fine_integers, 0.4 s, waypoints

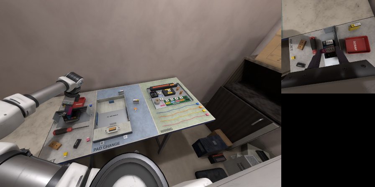R 721 330 131, 0 55 -84, 100 0 0, 47. Base. Camera 249 -21 606, 69 -18 -70, -26 -97 0
72055,32980,13109,-18870,-18943,-5602,4690,0,0,0

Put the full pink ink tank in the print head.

72039,32839,10857,-18793,-18954,-5634,3733,0,0,0
